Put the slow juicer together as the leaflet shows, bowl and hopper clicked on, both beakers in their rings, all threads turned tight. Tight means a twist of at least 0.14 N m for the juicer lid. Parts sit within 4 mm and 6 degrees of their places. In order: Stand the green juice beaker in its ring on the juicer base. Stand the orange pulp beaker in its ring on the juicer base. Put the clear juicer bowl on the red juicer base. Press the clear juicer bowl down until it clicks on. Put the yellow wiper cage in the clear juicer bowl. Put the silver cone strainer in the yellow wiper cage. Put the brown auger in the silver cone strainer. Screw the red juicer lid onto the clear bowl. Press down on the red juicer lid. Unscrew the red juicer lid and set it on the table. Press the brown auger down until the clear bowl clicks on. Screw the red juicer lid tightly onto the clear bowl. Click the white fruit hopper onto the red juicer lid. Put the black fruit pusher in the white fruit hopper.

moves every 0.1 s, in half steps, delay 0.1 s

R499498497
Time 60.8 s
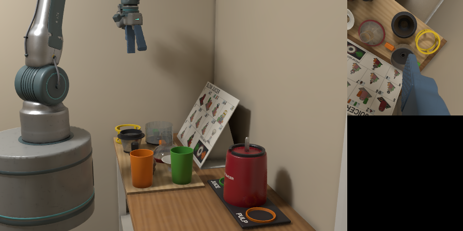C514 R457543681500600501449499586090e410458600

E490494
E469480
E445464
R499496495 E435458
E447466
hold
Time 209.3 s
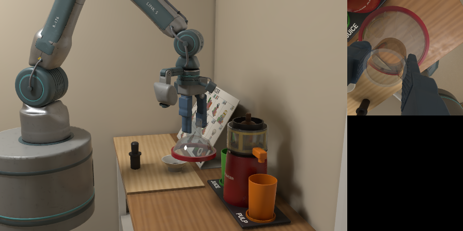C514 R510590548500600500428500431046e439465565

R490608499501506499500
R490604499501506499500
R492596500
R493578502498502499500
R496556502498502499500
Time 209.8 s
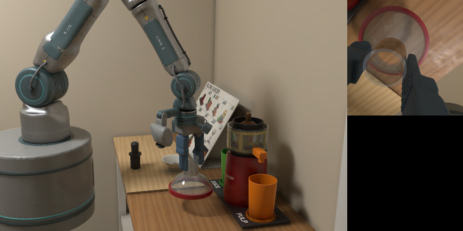C514 R508619547499600501424500435046e456476560

R499534502
R497522500
R497510500
hold
hold
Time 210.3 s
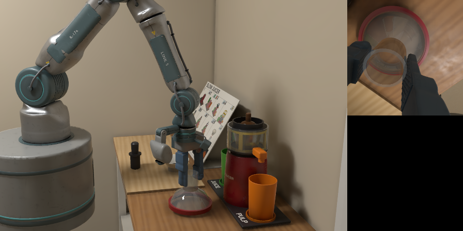C514 R508629547500600501424500435046e463481559

R499502502
R499506502
R497508500
R497504500
R497502500
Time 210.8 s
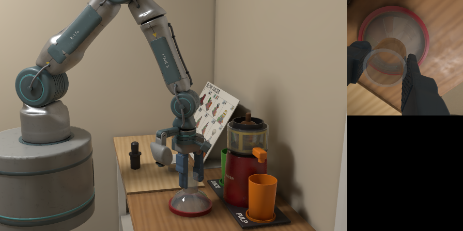C514 R508631547500600501424500435046e464482558

hold
hold
R497496500500500500500
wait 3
R499498502500500500520
hold
hold
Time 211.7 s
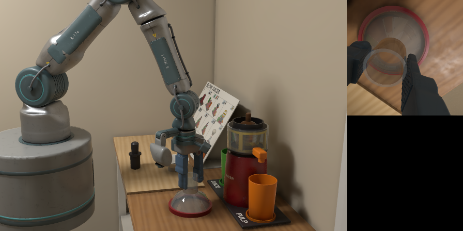C514 R508631547500600501424500435046e464483558

hold
R497496500
R493488499
R491472498
R494444498
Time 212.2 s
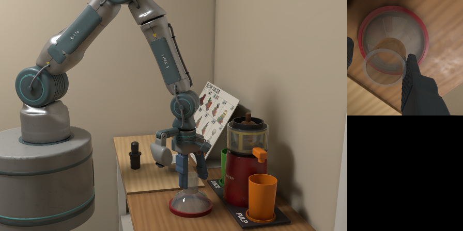C514 R508630547500600501424500435066e464482558

R497418500
R502398501
R506390505
R516386506
R526388509
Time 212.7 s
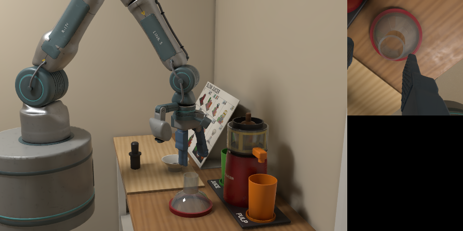C514 R509609547500600501424501435066e450471562

R535392511
R547398516
R560406519
R571416524
R582428527
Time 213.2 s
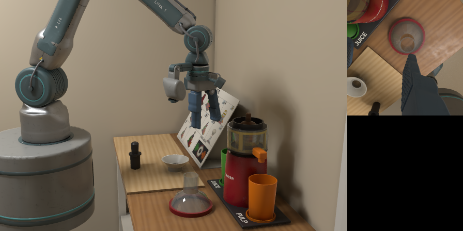C514 R520582551500600501424501435066e441465567

R590440529
R598456530500502500500
R602472531
R601492532
R585510529
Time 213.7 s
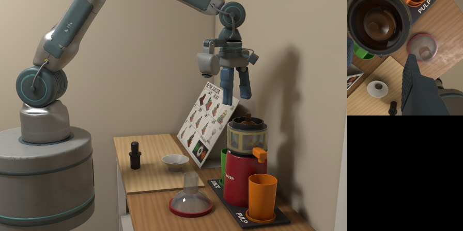C514 R544568558499600500424500435066e454473569

R557524522
R529524512
R509514505
hold
R497498500
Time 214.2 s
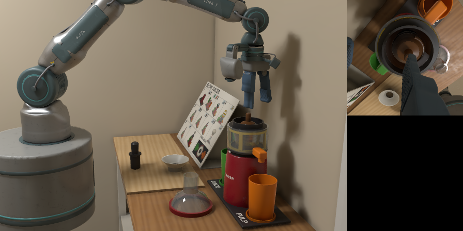C514 R558572563499600501424500436066e466482570

hold
hold
R498504499
R498512499
R498516499
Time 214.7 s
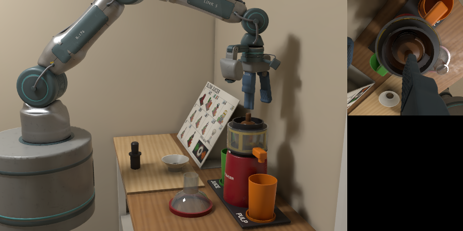C514 R558573562500600501424500436066e466483570

R497514500
R496514499
R494516501
R494520501
R496526502
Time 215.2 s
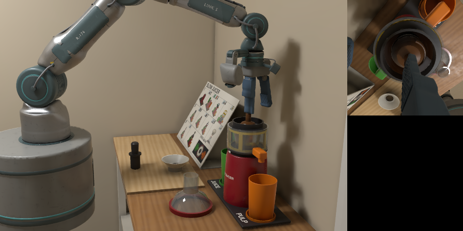C514 R558576562501600501424501436066e467483570

R496530502
R496534502
hold
hold
R497522500
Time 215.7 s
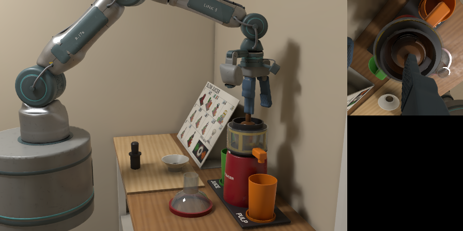C514 R558576562501600500424501436066e468484570

R496512499
R496500499
R496486499
R494472501
R489460501
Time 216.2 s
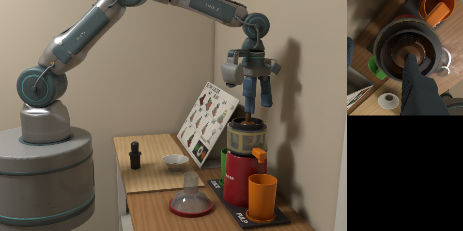C514 R559575562499600501424500436066e468484570

R461462494498504499500
R429472485500508500500
R404486478500512500500
R392502476500516500500
R390520477500520500500
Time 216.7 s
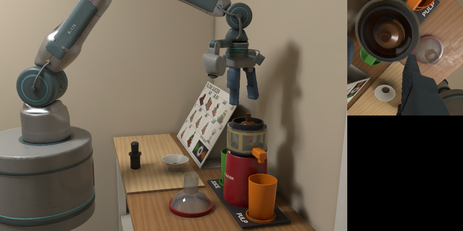C514 R544569558500600501419501441066e456474569

R392534476500522500500
R400548478499522502500
R408560479499522502500
R419576482499522502500
R430588484499522502500
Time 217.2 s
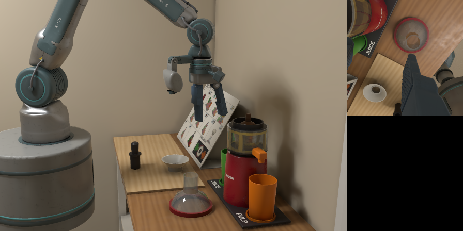C514 R518582552501600500409501458066e440465568

R444596489500520500500
R458600492500518500500
R470602496500518500500
R480596498500516500500
R488576499500510500500
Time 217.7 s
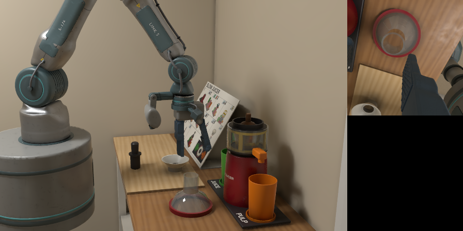C514 R507608550500600501403500475066e447469564

R492552500500506500500
R496524501
hold
hold
hold
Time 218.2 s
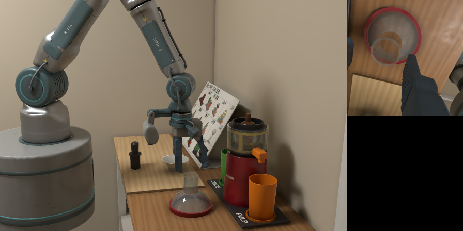C514 R506618549500600501402500479066e454474562

hold
hold
R500498500
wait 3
R498508502
R500520502
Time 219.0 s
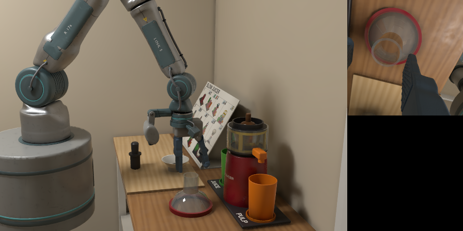C514 R506618549500600501402500479066e455474562

R502538502
R500550500
R502546500
R505532503
R503514503
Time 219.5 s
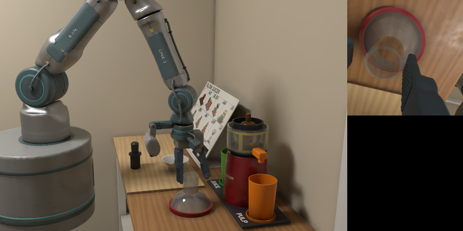C514 R507628549500600501402500479066e462480560

hold
hold
hold
R498498502500500500477
hold
hold
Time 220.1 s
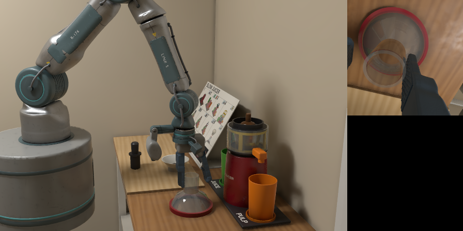C514 R508631550500600501402500479065e464482560

hold
hold
hold
R496490501500500500496
R496480501
R498458500500498500500
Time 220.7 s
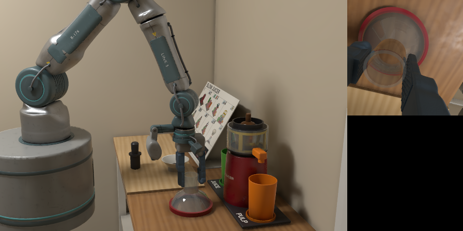C514 R508630550500600501402500479046e464482560

R498434500500494500500
R500408500500490498500
R500394502500486500500
R501386502500484500500
R506386502500482500500
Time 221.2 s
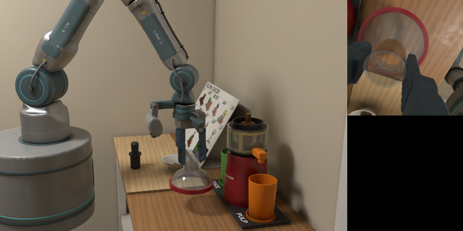C514 R508609550500600501404500471046e451472563

R508384501500482500500
R510386501500480500500
R514386503500478500500
R518386504500478500500
R522388504500478500500
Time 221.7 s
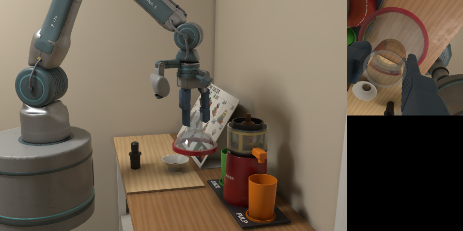C514 R511579550500600501411500453046e435463567

R528390506500478500500
R536394505500478500500
R546396506500478500500
R559408510500480500500
R575422515501480498500
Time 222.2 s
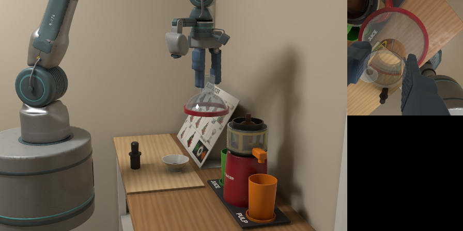C514 R522551552499600500423500436046e431461569

R589450515501480498500
R598482517501482499500
R598516517499484499500
R587542516499486499500
R562552512500488497500
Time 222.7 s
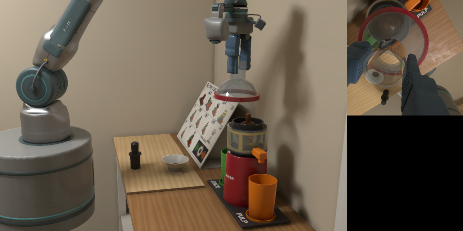C514 R546546556499600500434499424046e450470568

R535550507500492497500
R513532503500496497500
R501514502
hold
hold
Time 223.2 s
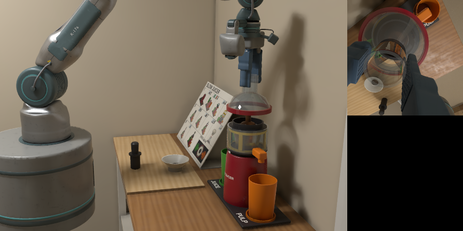C514 R553555557500600500438500421046e459477568

hold
hold
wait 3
R496504498500486500500
R499514496501472502500
R501526494501466502500
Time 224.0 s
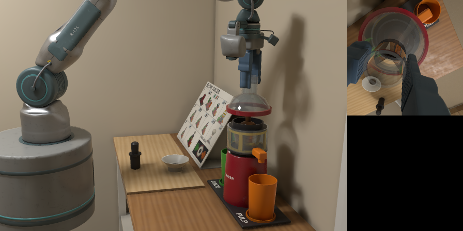C514 R553556557499600500444500417046e460477568

R502534496500464500500
R502536499500470500500
R500532500500478500500
R498524501
R496514501501496497500
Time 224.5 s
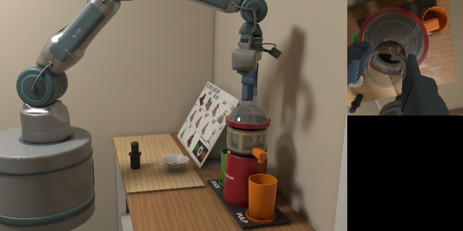C514 R555566556498600500467500406046e463480567

R496504501
hold
hold
R498496501
R498496501
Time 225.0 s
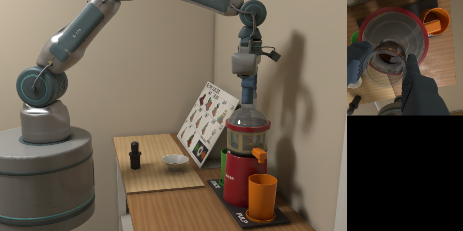C514 R555567556499600501467500405046e463480567

hold
hold
R496498501500500500510
R496498501500500500506
hold
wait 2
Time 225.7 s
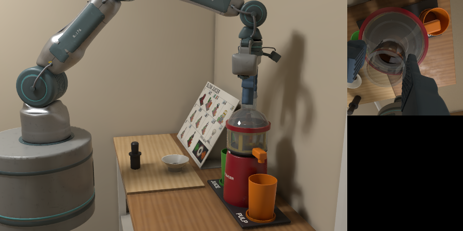C514 R555567556499600501467500405052e463480567

hold
R496496501500500500491
hold
hold
hold
R496496501500504500496
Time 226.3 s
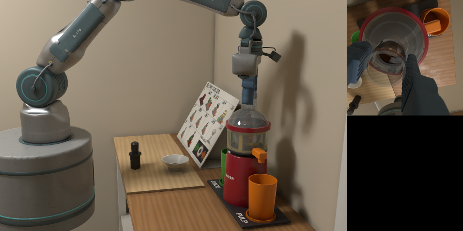C514 R555567556499600501467500405046e463480567

R494496502499510498500
R492496503499520498500
R491496504499532498500
R489498505499548498500
R488498506499560498500
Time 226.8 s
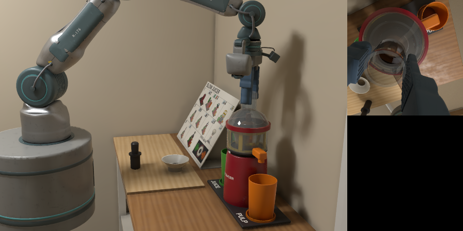C514 R554568556500600501450501413046e462479567

R487498509499568498500
R488498510500570500500
R489498512500570500500
R491498513500570500500
R493498514500572500500
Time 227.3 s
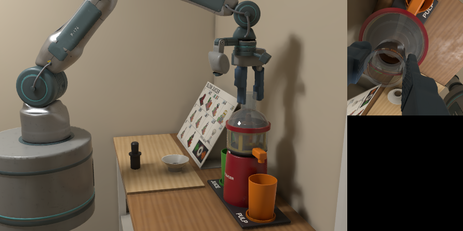C514 R552568559500600501409501458046e460477569

R493498514498572499500
R495498513498570500500
R497496514500570500500
R498496514500570500500
R500496514500570500500
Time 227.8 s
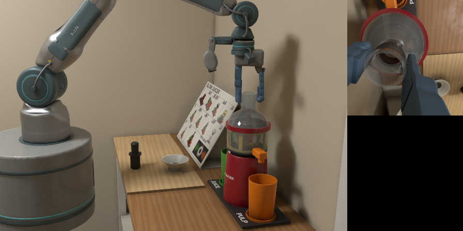C514 R551568563500600500403500522046e459477570

R502496512500572500500
R503496512500572500500
R505496511499570498500
R505496509499570498500
R506496508499572499500
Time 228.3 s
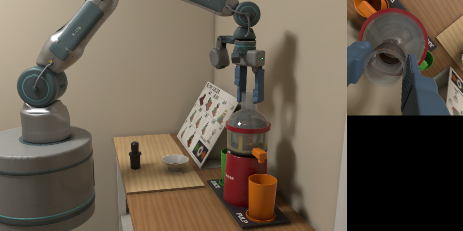C514 R553568566500600500436500577046e461478572

R508496506498572499500
R507496504499564497500
R506496502499548497500
R504496501499538498500
R502496500498536498500
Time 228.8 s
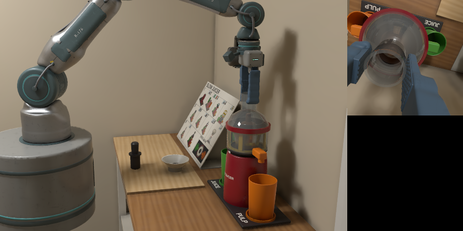C514 R556568567500600500485500599046e463480572

R502496500498536498500
R502496500498536498500
R502496500498536498500
R502496500498536498500
R502496500498530498500
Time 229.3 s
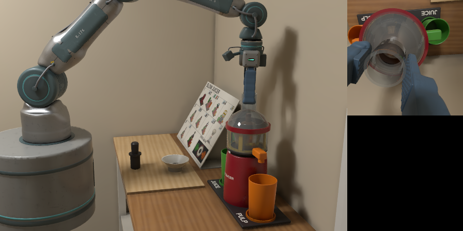C514 R558568567500600500517500598046e465481572

R500496500498522498500
R498496501498516499500
R498496501498514499500
R500496500499512498500
R500496500500512500500
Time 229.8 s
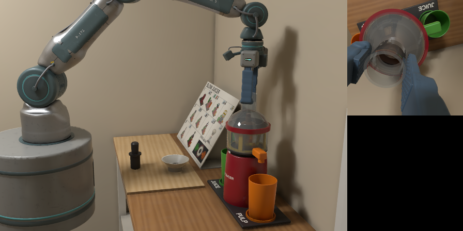C514 R558568567500600500534500594046e465482572

R500496500500514500500
R500496500499514498500
R499496498499514498500
R499496498499514498500
R499496498497514499500
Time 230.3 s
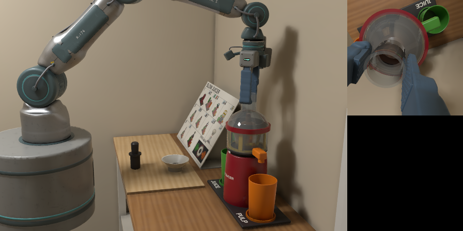C514 R559568567500600500544500590046e466482572

R499498498498514501500
R494496501500496500500
hold
hold
hold
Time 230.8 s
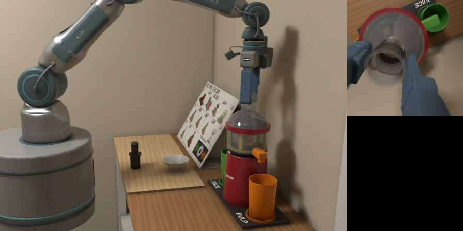C514 R559568566500600501545499589046e466482572

hold
R496496500500506500500
R497496499500512500500
hold
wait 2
R496496500500504500512
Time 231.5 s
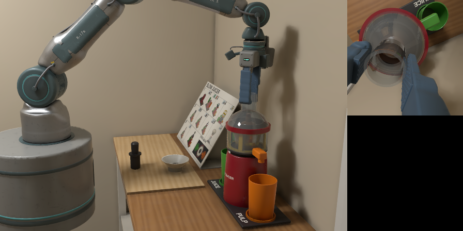C514 R560568566500600501549499587046e466482572

hold
hold
hold
R497494502
R498486504
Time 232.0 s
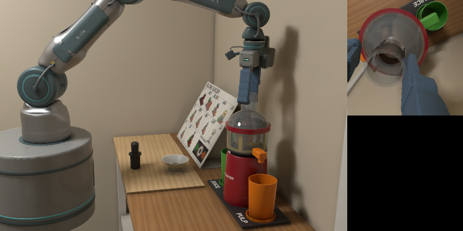C514 R560568566500600501550499586058e466482572

R498464504
R498432504
R497428502
R496458500
hold
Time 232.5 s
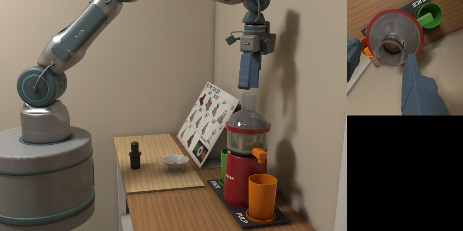C514 R560556567500600501550499586058e465481572

hold
R497500502
hold
hold
R495496503
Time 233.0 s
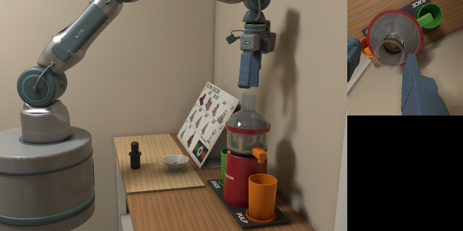C514 R560557567500600501550499586058e465481572

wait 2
R496498500
hold
R494494501499500498460
R488482507501498497460
R475474517505494497460
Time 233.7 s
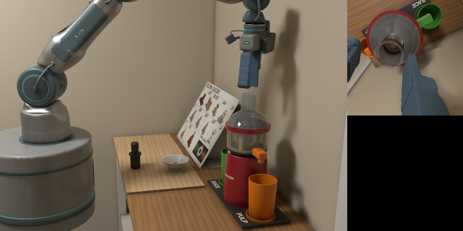C514 R559557567500600500550499586058e464481572

R455492533509490495464
R437522547512486493500
R427546555517484493500
R428560557519482493500
R431570555521478493500
